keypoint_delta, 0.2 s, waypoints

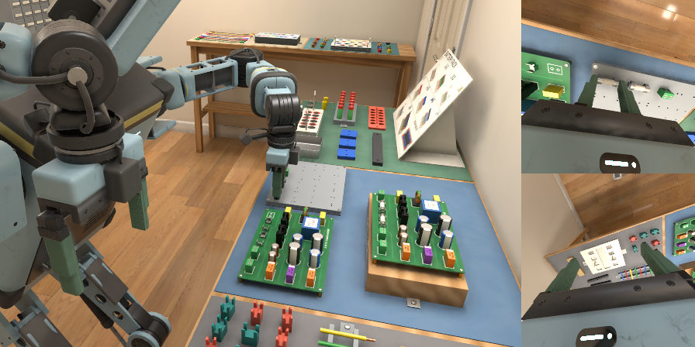R -166 305 385, 0 100 0, 33 0 94, 110. L 56 535 926, 0 100 1, 23 -1 97, 37. Base. Camera 1423, 1 47 88, 100 -2 0

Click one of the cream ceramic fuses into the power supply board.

R500500500 L500495499499500493502500507 B500500500
